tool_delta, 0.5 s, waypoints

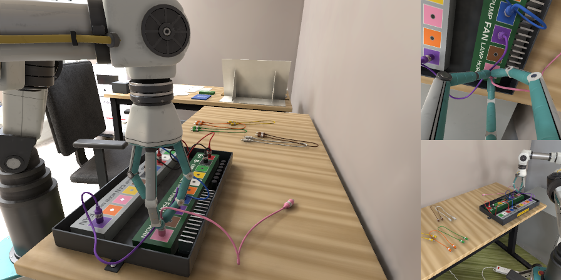R -78 280 349, 1 100 -1, 87 -1 -49, 2, tips 0 -6 197, 6 3 197, -8 6 197. Base. Camera 346, 1 36 93, 100 -2 0

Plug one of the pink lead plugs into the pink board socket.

R501501487501500500521t500487502i510506502m493504502 B500500500
